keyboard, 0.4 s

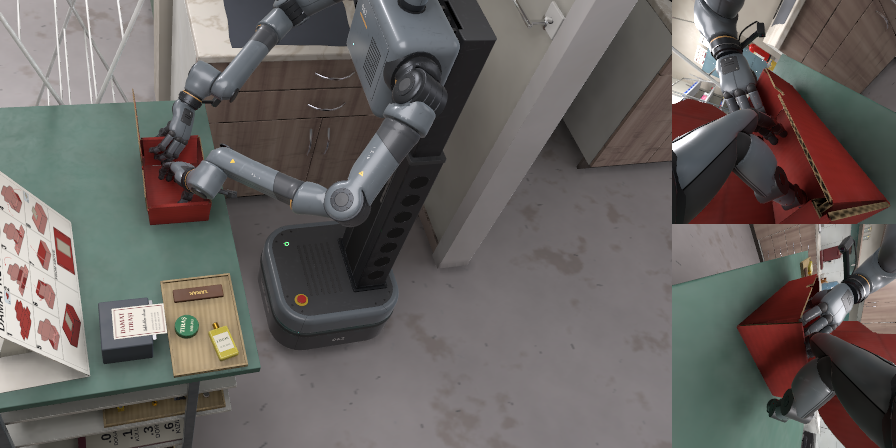R -173 1544 1332, -66 74 -13, 20 1 -98, 60, tips 17 15 123, 28 96 125, 6 88 125, -15 78 121. L -114 1560 1192, -35 94 -5, 26 4 -96, 81, tips 17 2 123, 28 -95 125, 6 -95 125, -17 -94 121. Base. Camera 1580, 16 79 59, 98 -20 0

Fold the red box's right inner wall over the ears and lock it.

R> d1 f2 s2 i1 x4 thumb 0 2 0 ring 0 4 0 L> x15 thumb 0 -1 1 index 0 1 0
